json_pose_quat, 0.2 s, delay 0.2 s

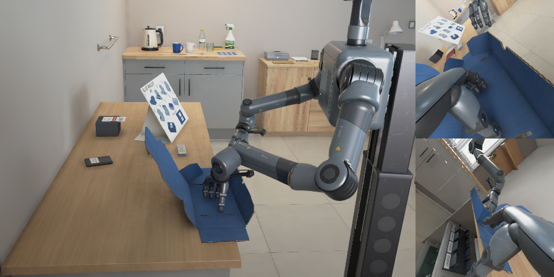R 415 -226 845, 23 42 -88, 6 89 45, 96, tips 17 -13 122, 29 102 125, 6 107 125, -18 107 121. L 469 111 818, 6 1 -100, -30 95 -1, 80, tips 18 3 123, 28 -92 124, 6 -94 125, -17 -94 121. Base. Camera 384 1426 1519, 9 -94 -34, -99 -10 3
{"right": {"position": [0.415, -0.226, 0.845], "rotation": [0.104, 0.055, 0.967, 0.224], "gripper": 0.096, "thumb": [0.017, -0.013, 0.122], "index": [0.029, 0.102, 0.125], "middle": [0.006, 0.107, 0.125], "ring": [-0.018, 0.107, 0.121]}, "left": {"position": [0.469, 0.111, 0.818], "rotation": [0.032, -0.152, 0.988, -0.002], "gripper": 0.080, "thumb": [0.018, 0.003, 0.123], "index": [0.028, -0.092, 0.124], "middle": [0.006, -0.094, 0.125], "ring": [-0.017, -0.094, 0.121]}, "base": [0.000, 0.000, 0.000]}

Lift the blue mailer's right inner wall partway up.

{"right": {"position": [0.407, -0.242, 0.784], "rotation": [0.129, 0.075, 0.932, 0.330], "thumb": [0.017, -0.014, 0.122], "index": [0.029, 0.105, 0.124]}, "left": {"position": [0.469, 0.115, 0.803], "rotation": [0.030, -0.151, 0.988, 0.001], "gripper": 0.076, "thumb": [0.016, -0.001, 0.124], "index": [0.028, -0.093, 0.125], "middle": [0.006, -0.093, 0.125]}}
